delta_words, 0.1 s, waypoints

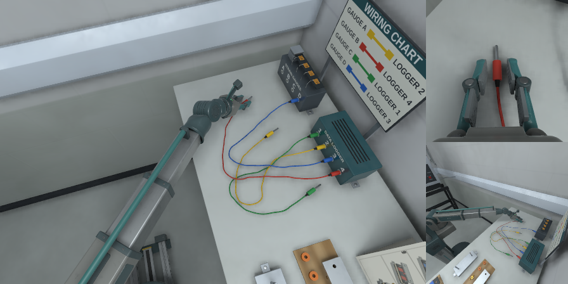R 92 778 587, 60 56 58, 70 0 -72, 28. Base. Camera 804, -3 89 46, 100 4 0

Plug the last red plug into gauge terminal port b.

R down 5 tipnear 1 B500500499
